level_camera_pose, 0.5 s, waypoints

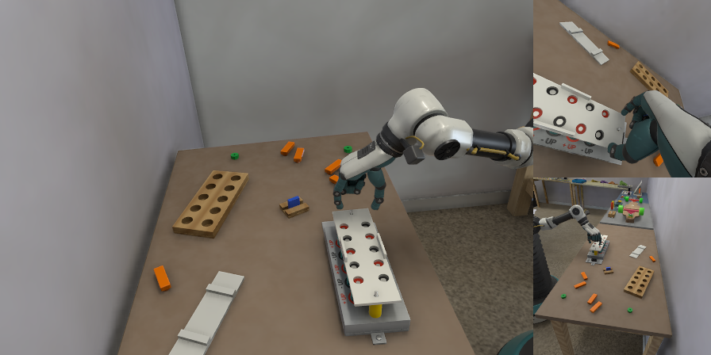R 136 550 709, 1 100 0, -99 1 16, 34, tips 15 15 125, 16 85 126, 6 44 75, -10 40 66, -21 39 59. Base. Camera 667, -6 55 83, 99 10 0
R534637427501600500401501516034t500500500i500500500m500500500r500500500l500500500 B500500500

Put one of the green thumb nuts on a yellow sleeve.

R537642458501600500408500539023t500506499i500489500
